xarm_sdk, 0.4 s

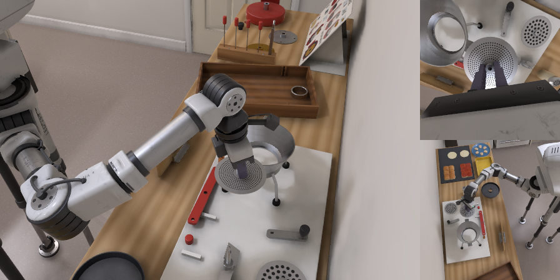R 797 72 1042, 17 12 -98, 56 -83 0, 19. Base. Camera 914 -488 1671, -24 69 -69, 94 33 0
arm.set_servo_cartesian([796.9, 71.6, 1042.5, 179.8, -12.0, 34.4])
arm.set_gripper_position(145)
base.move(0.0, 0.0, 0.0)

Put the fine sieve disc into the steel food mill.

arm.set_servo_cartesian([806.7, 168.6, 1062.9, 179.8, -12.1, 34.5])
arm.set_gripper_position(3)
base.move(-0.1, 0.2, 0.0)
